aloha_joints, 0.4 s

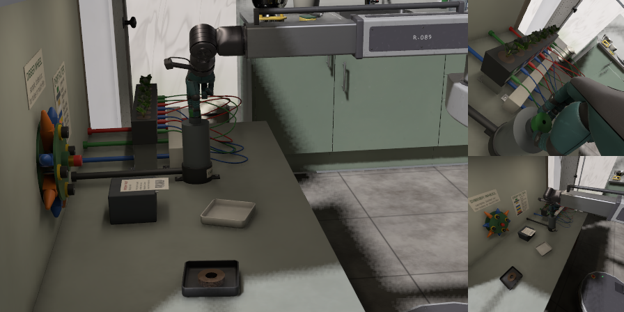R joints 5 89 245 -36 -85 85, 791 -176 995, 1 1 -100, 2 -100 -1, 22, tips 14 27 122, 24 65 123, 5 64 122, -8 28 65, -17 31 57. Torso joints 705. Camera 906 1580 1486, -12 -94 -33, -99 13 -2
[0.093, 1.558, 0.245, -0.631, -1.482, 1.491, 0.24, 0.014, 0.027, 0.122, 0.024, 0.065, 0.123, 0.005, 0.064, 0.122, -0.008, 0.028, 0.065, -0.017, 0.031, 0.057, 0.705]

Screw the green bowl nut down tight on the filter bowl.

[0.097, 1.559, 0.318, -0.571, -1.872, 2.015, 0.24, 0.014, 0.026, 0.122, 0.024, 0.066, 0.123, 0.005, 0.065, 0.122, -0.009, 0.028, 0.066, -0.016, 0.031, 0.058, 0.705]
